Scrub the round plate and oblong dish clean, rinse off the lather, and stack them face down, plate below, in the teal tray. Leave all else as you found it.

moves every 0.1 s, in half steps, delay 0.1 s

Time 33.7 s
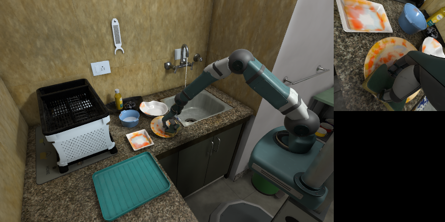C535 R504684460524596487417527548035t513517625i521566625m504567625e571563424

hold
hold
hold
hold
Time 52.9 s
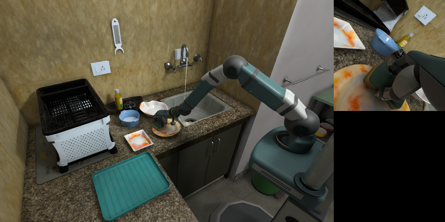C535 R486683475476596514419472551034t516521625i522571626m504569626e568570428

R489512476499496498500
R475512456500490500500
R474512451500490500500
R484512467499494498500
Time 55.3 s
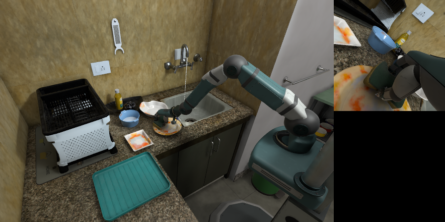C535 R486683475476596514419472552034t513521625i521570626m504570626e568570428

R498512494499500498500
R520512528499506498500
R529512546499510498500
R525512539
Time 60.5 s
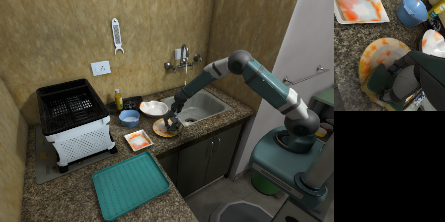C535 R507684461530594483419534548036t512515625i521565625m504567625e571564426

R518514526500508500500
R532514551500512500500
R535514551500512500500
R511514514500502500500
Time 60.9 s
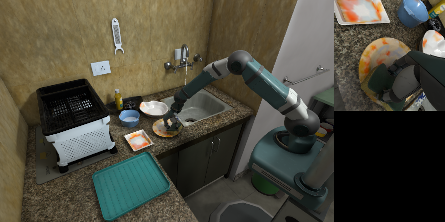C535 R508684463529594482421534550037t515515625i522566625m504567625e571565427

R485514471500492500500
R471514447500488500500
R472514445500488500500
R495514484500496500500
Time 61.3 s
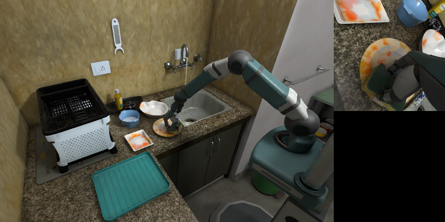C535 R506684461530594483420535548036t512515625i521565625m504567625e571565426

R520514528500506500500
R534514552500514500500
R534514552500512500500
R510514513501502502500
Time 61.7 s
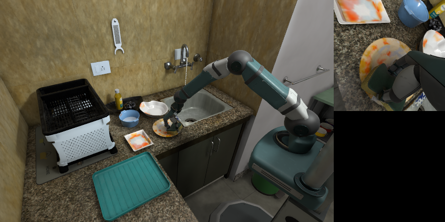C535 R508684464530594482421535550036t515515625i522565625m504567625e571565427

R485514471501492502500
R472514448500488500500
R471514447500488500500
R495514484500498500500
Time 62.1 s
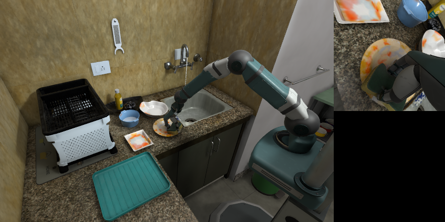C535 R507684461530594483419534548036t512515625i521565625m504567625e571564426

R520514525500508500500
R534514552500512500500
R536514556500512500500
R524514537500508500500
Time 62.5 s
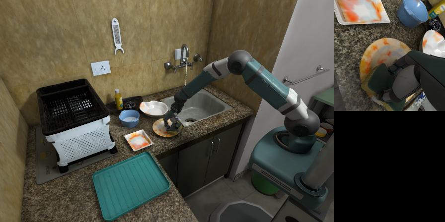C535 R508684464529594482420534550036t515515625i522565625m504567625e572564427

R512514516
hold
hold
R507514505
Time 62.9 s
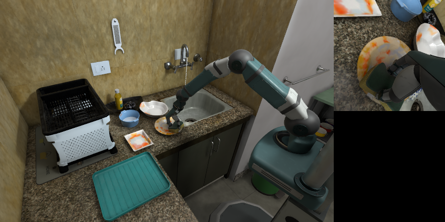C535 R510684468529594481422534553037t516515625i522565625m504567625e573565429

R505514503
R493514485500496500500
R479514460500492500500
R469514445500488500500
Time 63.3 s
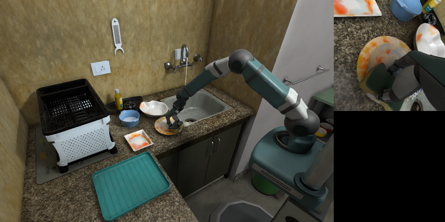C535 R510684467529594481422534552036t515515625i521565625m504567625e573564429

R466514438500486500500
R478514456500490500500
R490514477
hold
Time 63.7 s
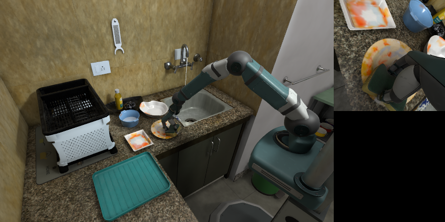C535 R504684458530594484418534546036t512515625i521565625m504567625e570565424

R499514493
R501514494
R511514514500504500500
R524514537500508500500
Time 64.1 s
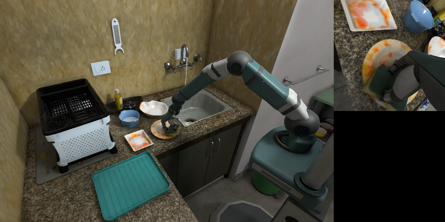C535 R504684457530594484418534545036t511515625i521565625m504567625e569564424

R535514554500512500500
R537514557500514500500
R519514524500506500500
R491514479500494500500
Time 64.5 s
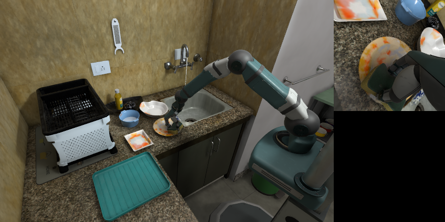C535 R509684466529594482421534551036t515515625i522565625m504567625e572564428

R474514451500488500500
R468514444500486500500
R487514474500494500500
R515514519500506500500
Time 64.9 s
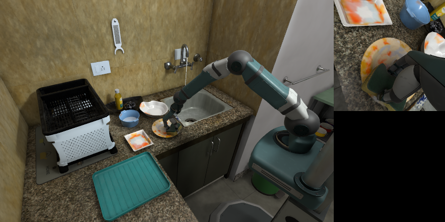C535 R505684459530594483418534547036t512515625i521565625m504567625e570564425

R533514548500512500500
R536514556500512500500
R516514523500504500500
R490514477500494500500
